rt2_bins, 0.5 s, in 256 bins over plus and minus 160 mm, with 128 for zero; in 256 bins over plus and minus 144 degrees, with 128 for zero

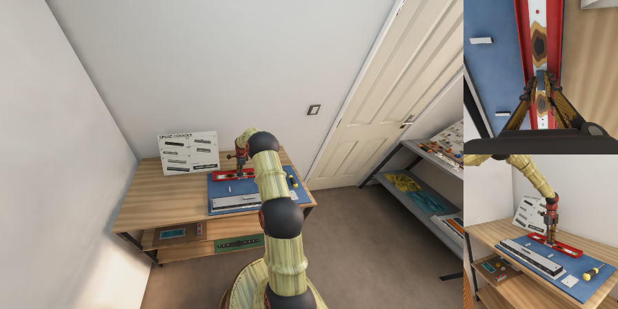R 723 -181 42, -1 0 -100, 97 -25 -1, 17. Camera 57 158 901, 68 -28 -67, -38 -93 0

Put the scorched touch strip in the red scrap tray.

0 128 128 128 128 128 128 201
